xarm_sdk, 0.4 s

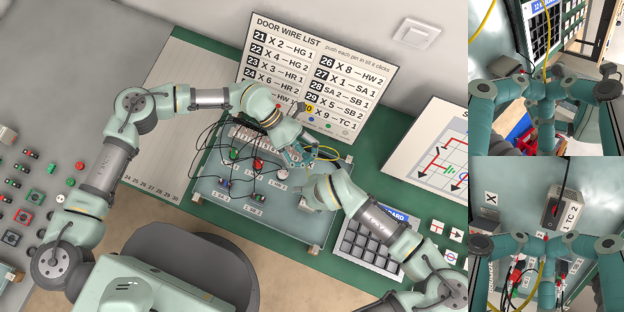R 449 -209 137, 11 11 -99, -96 25 -8, 0, tips 0 -9 132, 6 3 132, -8 5 132. L 516 -168 198, -21 -82 -53, 45 -56 69, 0, tips 0 6 134, 6 -4 134, -6 -3 134. Base. Camera 191 -98 1196, 24 11 -96, 41 -91 0
right.set_servo_cartesian([448.7, -209.1, 137.2, -175.5, 7.7, -104.1])
right.set_gripper_position(1)
right.move_thumb(0.0, -8.7, 131.7)
right.move_index(5.6, 3.1, 131.5)
right.move_middle(-7.7, 5.0, 131.9)
left.set_servo_cartesian([515.5, -168.2, 197.8, 127.4, 29.5, 6.0])
left.set_gripper_position(0)
left.move_thumb(0.0, 6.0, 134.1)
left.move_index(6.4, -4.3, 133.8)
left.move_middle(-6.4, -3.2, 133.5)
base.move(0.0, 0.0, 0.0)

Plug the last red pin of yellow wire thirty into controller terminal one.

right.set_servo_cartesian([447.2, -209.3, 138.3, -175.5, 7.9, -104.0])
right.set_gripper_position(13)
right.move_thumb(0.0, 4.3, 121.7)
right.move_index(-9.4, -5.9, 116.5)
right.move_middle(10.3, -7.0, 114.9)
left.set_servo_cartesian([513.9, -168.7, 198.7, 127.6, 29.3, 6.2])
left.move_thumb(0.0, 0.6, 130.2)
left.move_index(0.6, -0.5, 129.3)
left.move_middle(0.5, 0.4, 128.6)
base.move(0.0, 0.1, 0.0)
